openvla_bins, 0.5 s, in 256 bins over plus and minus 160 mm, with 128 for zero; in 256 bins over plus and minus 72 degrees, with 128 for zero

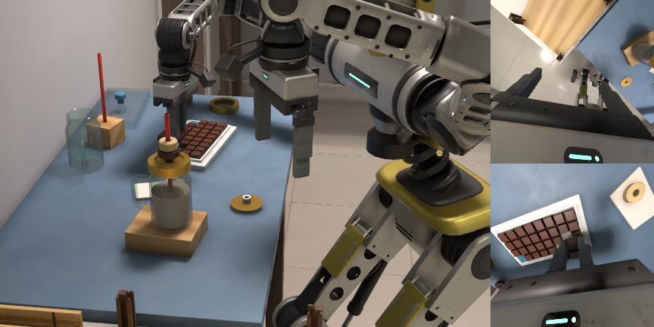R -140 -68 1665, 0 90 45, -40 41 -82, 20. L 48 -20 1065, 0 89 45, -38 -42 82, 110. Base. Camera 762, 0 -89 -45

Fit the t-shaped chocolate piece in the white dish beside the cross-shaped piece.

132 133 140 127 121 125 40 128 128 128 128 128 128 255 128 128 128
